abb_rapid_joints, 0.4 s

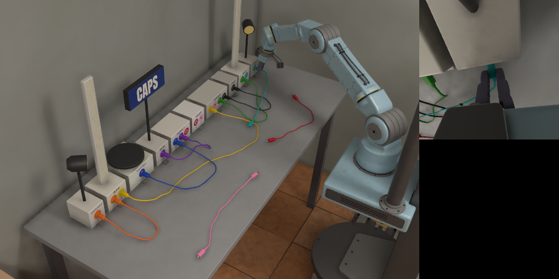R joints 25 58 -1 60 -6 58 -46, 711 -284 51, 24 0 -97, 0 -100 0, 11. Torso joints 465. Base. Camera -159 1543 1286, 41 -65 -64, -84 -54 1
MoveAbsJ [24.6,58.1,-1.3,60.3,-6.1,57.5,-46.0], vmax, fine, tool0;
g_MoveTo 11.5;
Set_torso [464.8];
Set_base [0.0,0.0,0.0];

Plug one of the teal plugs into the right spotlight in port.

MoveAbsJ [24.3,59.7,-1.4,57.1,-6.7,59.3,-46.1], vmax, fine, tool0;
g_MoveTo 0.0;
